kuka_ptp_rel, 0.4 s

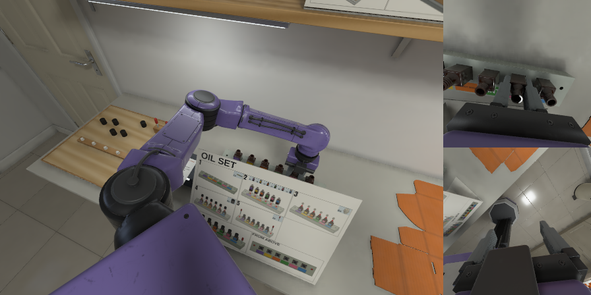R joints 163 76 57 130 1 -140 109, 310 -280 1242, 0 0 -100, 0 -100 0, 94. L joints 82 43 83 89 -68 -93 -77, 540 202 923, 0 0 -100, 47 -88 0, 29. Torso joints 826. Base. Head 53 50. Camera 96 61 1538, 39 51 -77, 80 -60 0

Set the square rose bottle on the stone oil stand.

L: PTP_REL {A1 -0.08, A2 -0.07, A3 -0.23, A4 0.06, A5 -0.24, A6 0.36, A7 0.03}
L: GRIP(20.1)
